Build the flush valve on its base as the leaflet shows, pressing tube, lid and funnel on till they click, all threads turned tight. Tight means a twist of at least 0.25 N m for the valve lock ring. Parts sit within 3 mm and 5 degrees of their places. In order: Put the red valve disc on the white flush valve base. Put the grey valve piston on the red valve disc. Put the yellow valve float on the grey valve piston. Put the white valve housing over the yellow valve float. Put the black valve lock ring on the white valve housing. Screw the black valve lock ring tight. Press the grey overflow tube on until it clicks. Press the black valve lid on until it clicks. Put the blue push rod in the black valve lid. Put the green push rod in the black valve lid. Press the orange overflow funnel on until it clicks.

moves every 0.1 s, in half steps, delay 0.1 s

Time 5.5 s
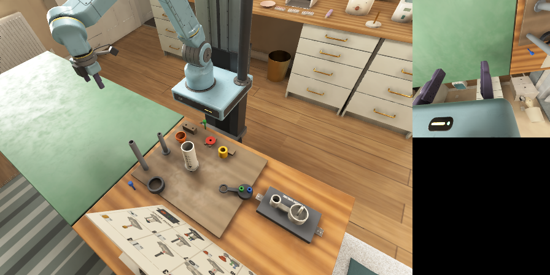C550 R394611403500600500582500442072e451539459

hold
B500500503
B500500510
B500500520
B500500530
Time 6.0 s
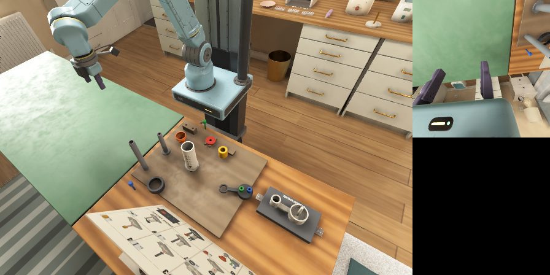C550 R396611402500600500583500444072e452539459

B500500540
B500500548
B500500556
B500500563
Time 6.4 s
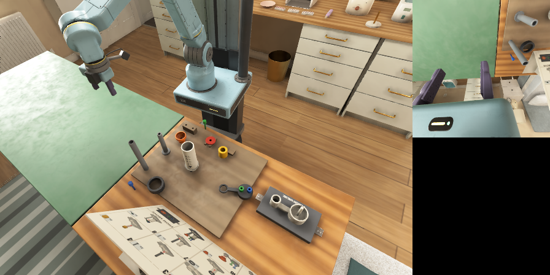C550 R408611393500600500588500453072e457539455

B500500569
B500500573
B500500576
B500500578
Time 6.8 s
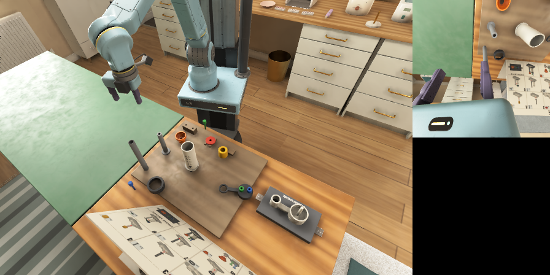C550 R436611378500600500597500475072e467539451

B500500580
B500500578
B500500576
B500500573
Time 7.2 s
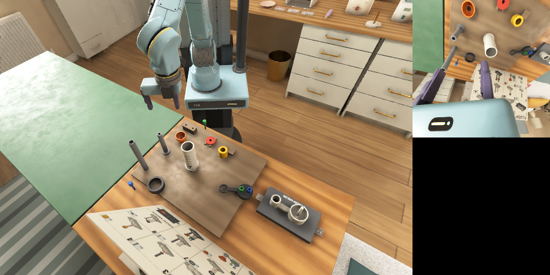C550 R467611371500600500600500499072e480539449

B500500569
B500500563
B500500556
B500500548
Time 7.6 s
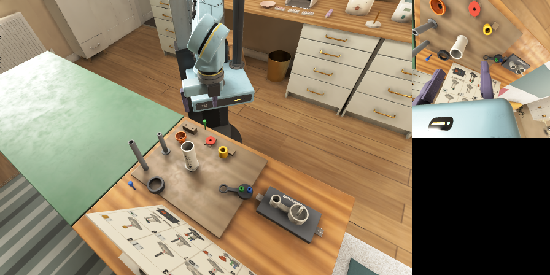C550 R494611370499600500598500520072e492539449

B500500540
B500500531
B500500521
B500500511
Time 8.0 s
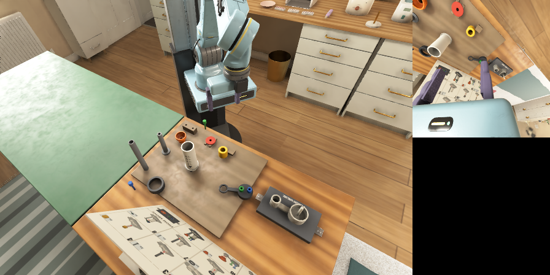C550 R509611373499600500595500531072e498539451

hold
hold
hold
R497514503502498500500
R491532506505494503500
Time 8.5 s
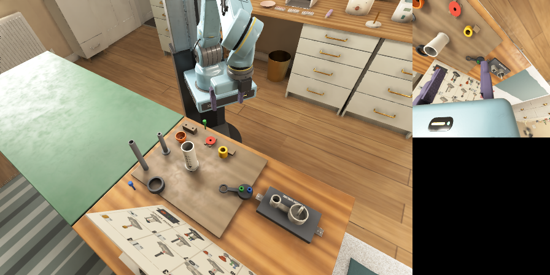C550 R511611373500600500595500532072e499539451

R483556513516484506500
R478574520528474512483
R472588521533468516500
R470592522534464520500
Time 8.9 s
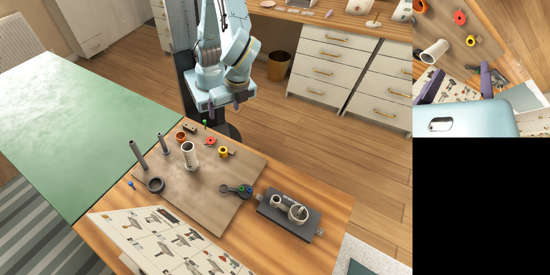C550 R507623376494599512590500543070e501542445

R472594519534462522500
R479594514531462525500
R479594516530464528500
R475586517528466528500
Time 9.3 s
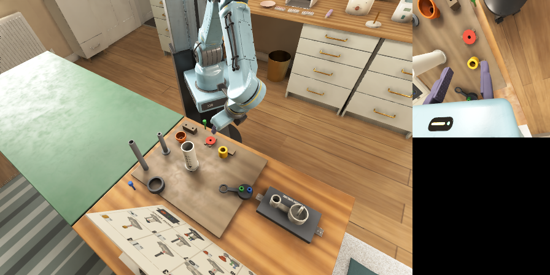C550 R501643380472591531575500567055e506551431

R471568517520474522500
R475550517512482514500
R482530511504490507500
R491516506
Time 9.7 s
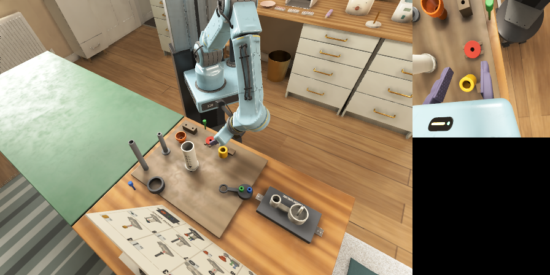C550 R496659383451579537560499580055e513561422

hold
hold
R500500500
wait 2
R493508506
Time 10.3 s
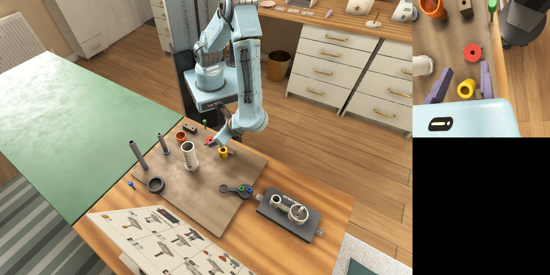C550 R495661384449578537558500581055e514561421

R487518514
R478530520
R472538521
R475532517
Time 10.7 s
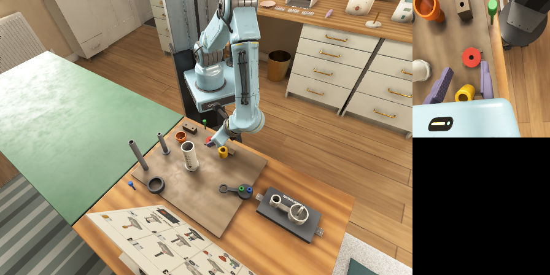C550 R492665387449578537558500581055e513562421

R484522510
R493510504
hold
hold
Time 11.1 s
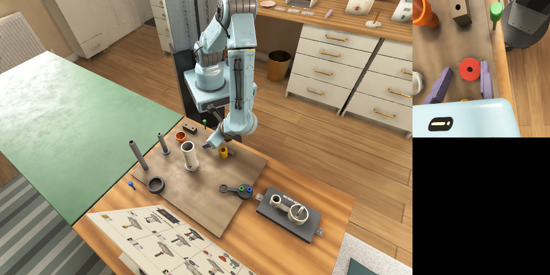C550 R488670390449578537558500581055e512564419

R500500500500500502460
R500500500500500502460
R500500500500500500460
R500500500500500500460
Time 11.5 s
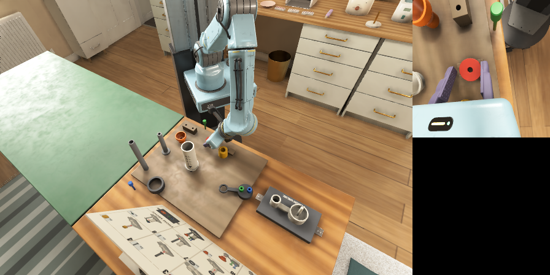C550 R488670389449578537559500581042e513564418

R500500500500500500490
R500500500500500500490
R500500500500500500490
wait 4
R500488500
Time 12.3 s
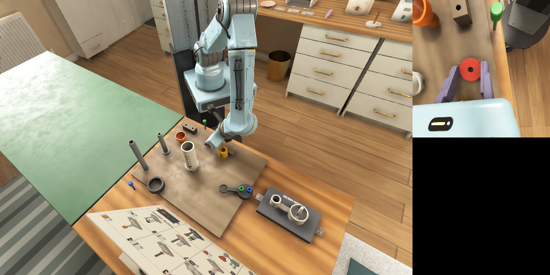C550 R488670389449578537559500581040e512564418

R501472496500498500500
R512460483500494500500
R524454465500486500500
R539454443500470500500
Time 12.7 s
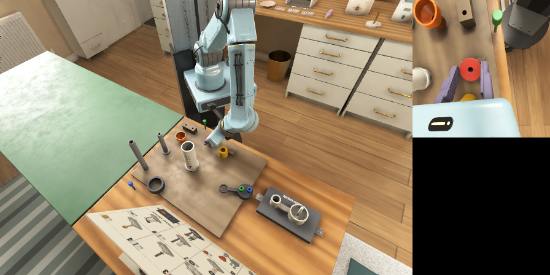C550 R489665388448578536557500582040e512561421

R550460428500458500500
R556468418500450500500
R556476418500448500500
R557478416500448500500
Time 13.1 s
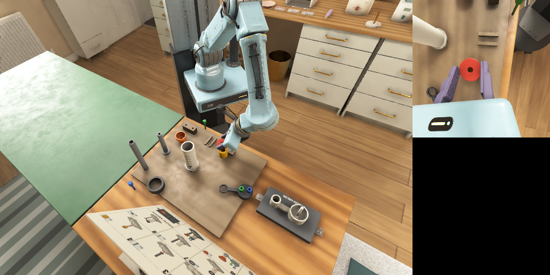C550 R499656373440578519531500595040e517561423

R559482413500448500500
R561484415500448500500
R561486415498446500500
R561488413498446500500
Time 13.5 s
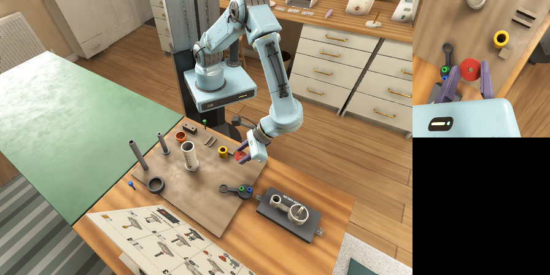C550 R512651354437578495492499600040e522566421

R562488412500448498500
R562492412500448498500
R562494412498446500500
R565496414498446500500
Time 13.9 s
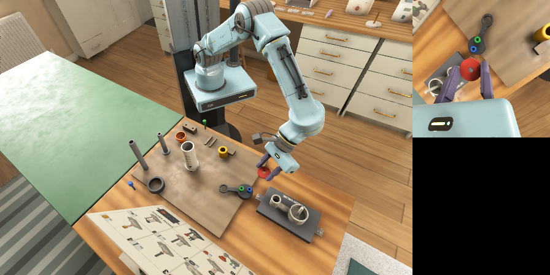C550 R526649335444578471453499588040e525572417

R563496414500448498500
R558502419500456498500
R554506427498466499500
R540514447498480499500
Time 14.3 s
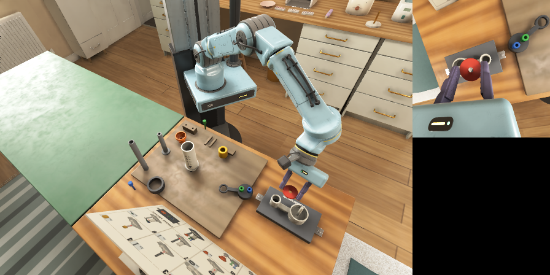C550 R540648317459578453424499565040e526581410

R521520468500492500500
R509518485
R503514497
hold
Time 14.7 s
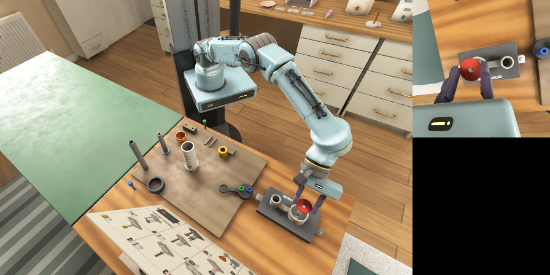C550 R546651309463578449418499558040e528591405

hold
hold
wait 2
R498510500
R496522501498500500500
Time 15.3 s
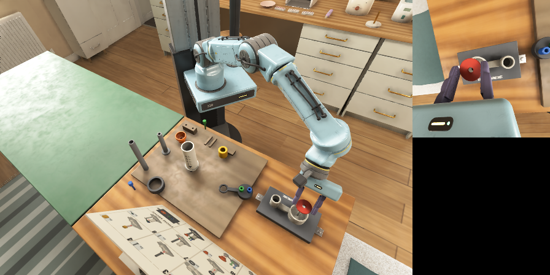C550 R546652309463578449418500558040e528591405

R498532500
R500536500
R500536500
R500526500
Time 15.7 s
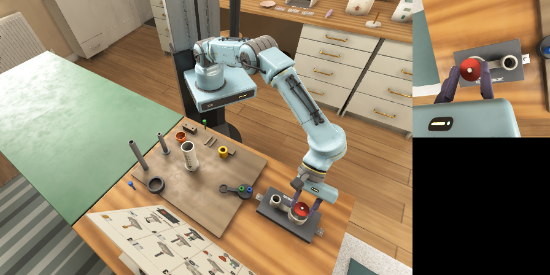C550 R546657309463577448418500558040e529593405

R500514500
hold
hold
hold
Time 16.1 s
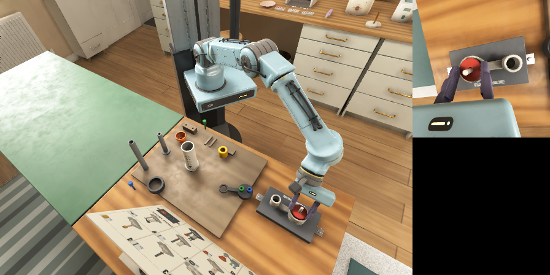C550 R546662309463577448418500558040e529595404

hold
hold
R500500500500500500510
hold
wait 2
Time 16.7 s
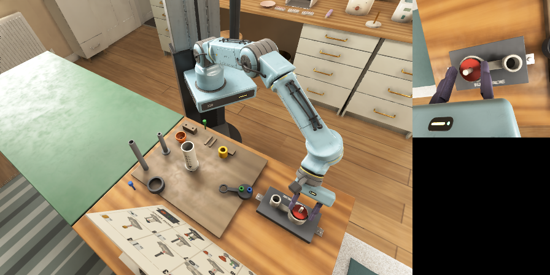C550 R546662309463577448418500558050e529595404

hold
hold
R499486502
R493468506
R483450513500504500500
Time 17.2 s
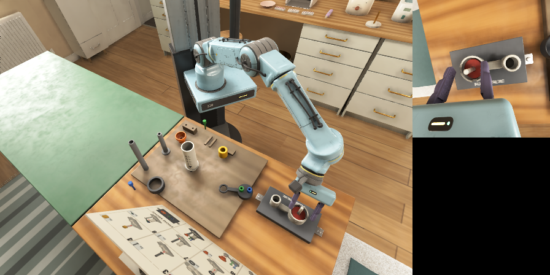C550 R546660309463577448418500558050e529594404

R468442520500512500482
R447440536500526500500
R428442551500538500500
R416448558500546502500
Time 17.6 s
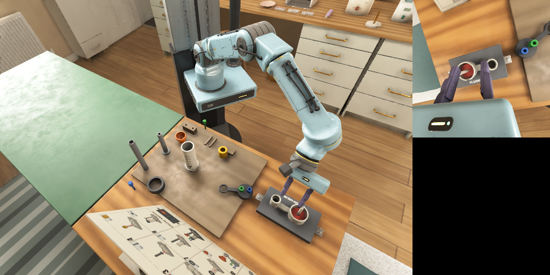C550 R539649314458577452425500566040e526584409

R412456561500546502500
R411466564500542502500
R411470564500538502500
R409476564500536502500
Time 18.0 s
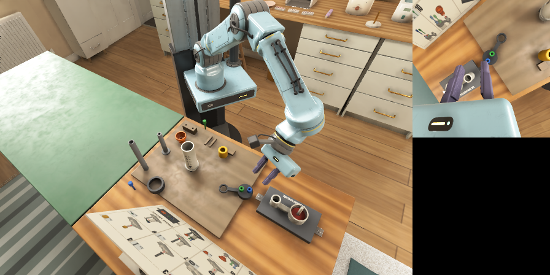C550 R517638329443576469453500588032e521571416

R409480566500534502500
R407486567500532502500
R409490564500528502500
R406494563500526502500
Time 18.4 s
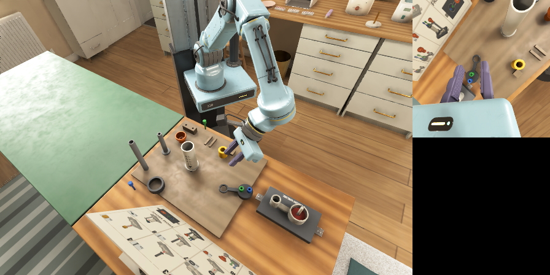C550 R500634341437576482473500596032e515561423

R407498565500524502500
R407504565500524502500
R411508564500522500500
R410512562500520500500
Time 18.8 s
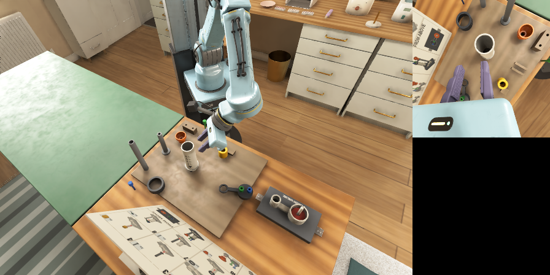C550 R477634357434575496494500600032e507553429

R410518562500518502500
R412524559500516502500
R417526554500514502500
R434524541
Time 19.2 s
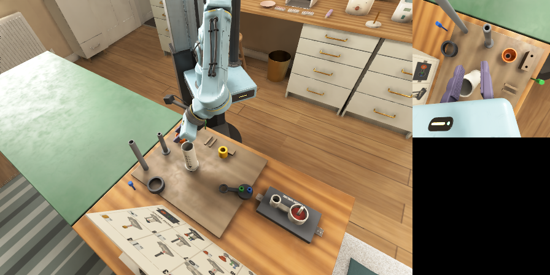C550 R457638371433575505507500600032e500550432

R453522528500504500500
R471514517
R484508508
R494504501
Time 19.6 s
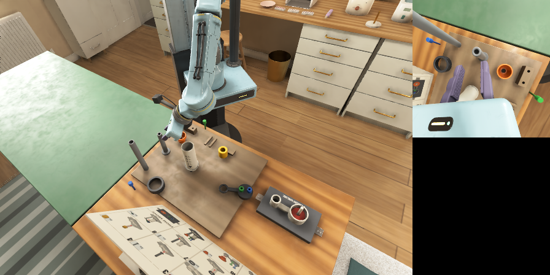C550 R448642376434574507510500600032e496549432

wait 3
R500500500
hold
hold
R493508504
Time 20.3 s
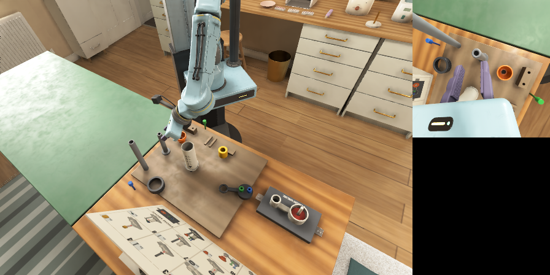C550 R447643376433574507510500600032e495549432

R483516506
R473526507
R467534506
R472530503
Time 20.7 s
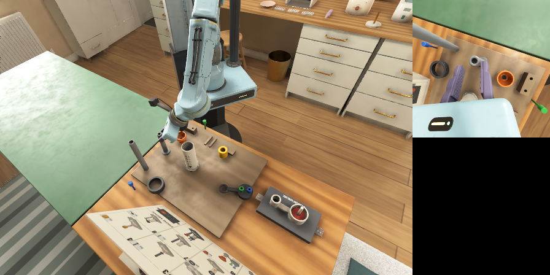C550 R443647377433574507510500600032e494551430

R482520501
hold
hold
R500500500
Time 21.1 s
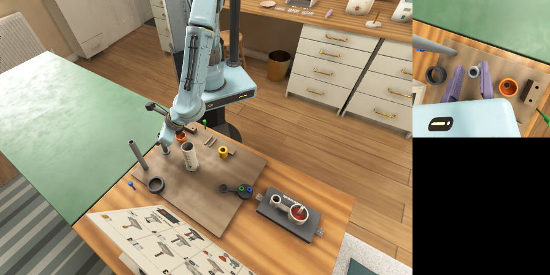C550 R439651378433574507510500600032e493553426

R500500500500500500468
hold
hold
hold
hold
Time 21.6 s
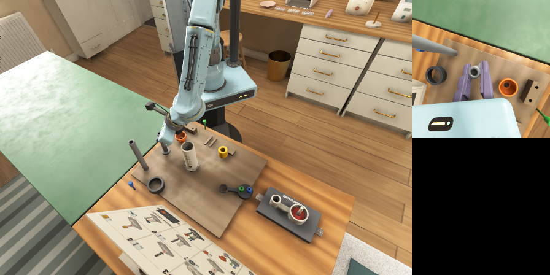C550 R439651378433574507510500600016e493553427

hold
hold
hold
R500488498
R501474496
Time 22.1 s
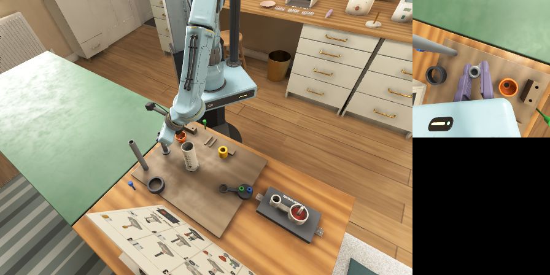C550 R439651378433574507510500600016e493553427

R503462481500498500500
R508456459500494500500
R517454436500488500500
R527456419500480500500
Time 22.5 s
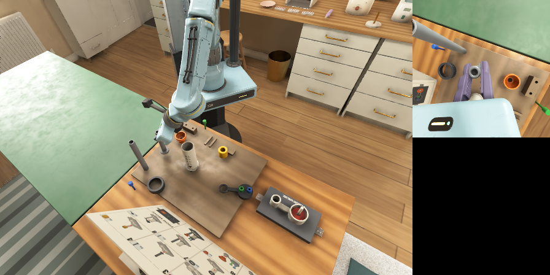C550 R441642371433574504507500600016e492551429

R533460409500474500500
R539462408500470500500
R546464410498468500500
R552466411498466500500
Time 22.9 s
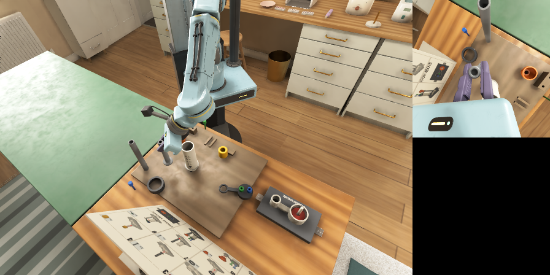C550 R447634354434575493489499599016e494553426

R555470414500468500500
R560472417500468500500
R569474421500468500500
R574476426498468500500
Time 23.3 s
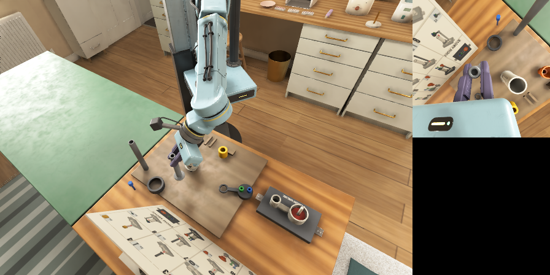C550 R461626333438574475462499593016e496557422

R579480429498466500500
R582482434500466500500
R586484441500468500500
R592486446500468500500
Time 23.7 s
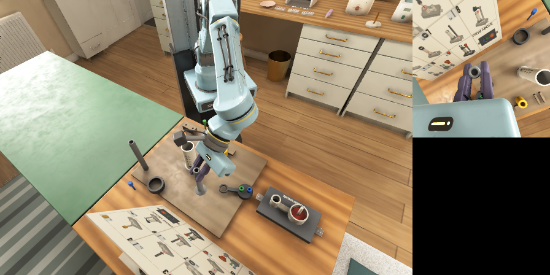C550 R479622317446574461440499580016e499562417

R596490453500468498500
R599494459500468498500
R601496466498468500500
R605498474498468500500
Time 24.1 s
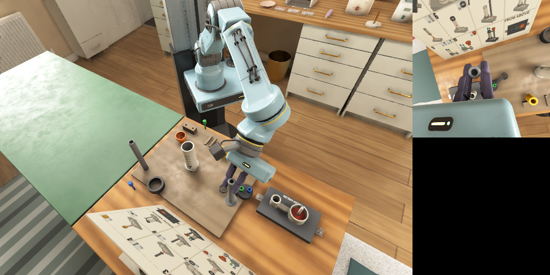C550 R501620307458575449423500564016e504567413

R604500480500468500500
R606506486500468500500
R605512492500468500500
R605514500500468500500
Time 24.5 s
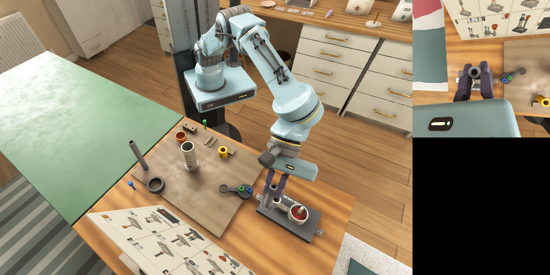C550 R524621303471574440410499543016e511572411

R602522505500474498500
R591526510500482498500
R565532511500490500500
R537534507500496500500
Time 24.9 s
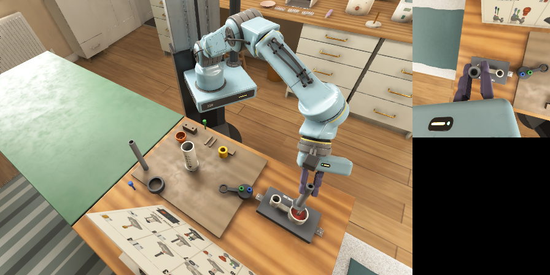C550 R545626305482575436404500527016e518575411

R513524503
R502514501
R500506500
R500504500
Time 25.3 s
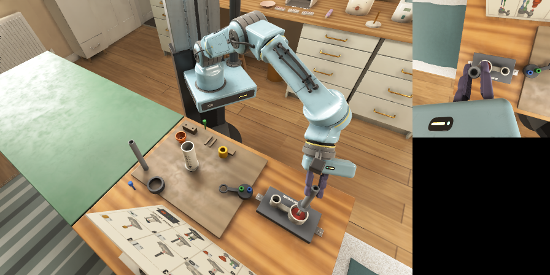C550 R548631306483575436403500526016e520577410

hold
hold
hold
R498504500
R498510500
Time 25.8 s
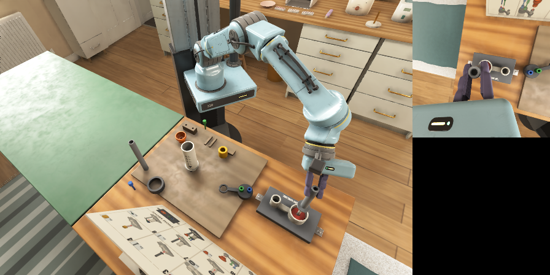C550 R548631306483575436403500526016e521577410

R498516500
R500520500
R502518500
R500514500
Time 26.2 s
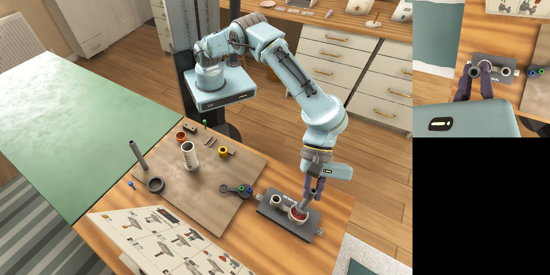C550 R548634306483575436403500526016e521578410

R500508500
hold
hold
hold
R498510500e493502496
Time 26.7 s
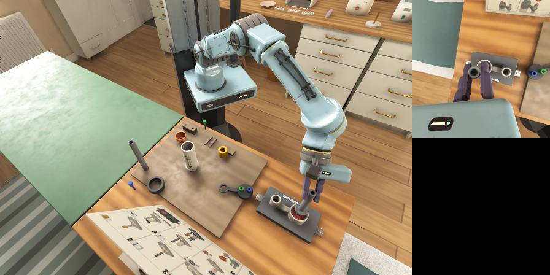C550 R548636306483575436403500526016e521579410

R500524500
R500540498
R500544500
R500534500
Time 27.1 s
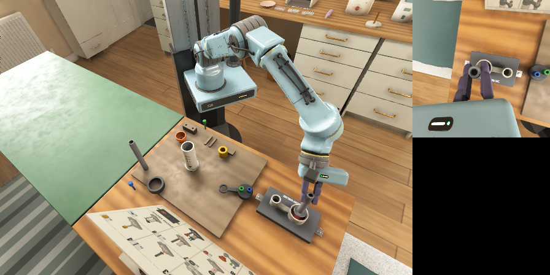C550 R548641306483575436403500526016e521580408

R500518500
R500508500
hold
hold
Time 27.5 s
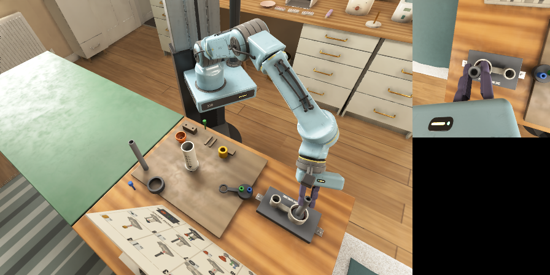C550 R548646306483575436403500526016e521582408

R500504500500500500511
hold
hold
hold
hold
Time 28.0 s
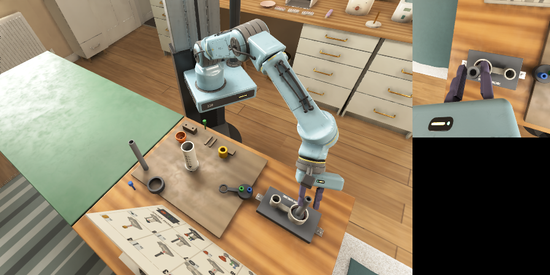C550 R548646306483575436403500526027e521582408

hold
R500500500
R500498502
R500490508
R499482519
R497478530
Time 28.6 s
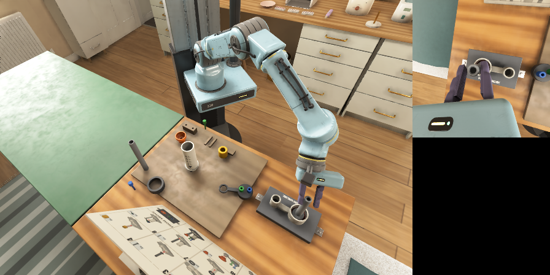C550 R548645307483575436403500526027e521581408

R492482541500506500500
R475494558499520502500
R461506574497534503521
R449516585495546503500
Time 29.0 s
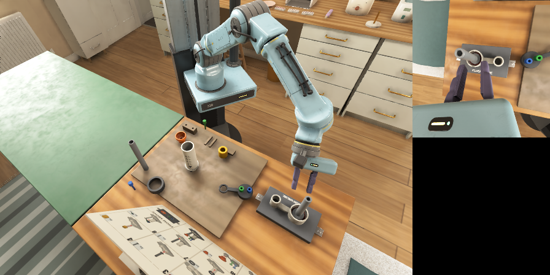C550 R544642318476574437407500535027e522572415

R442520589495552503500
R439524587495554503500
R438526588495556505500
R440528589496556507500
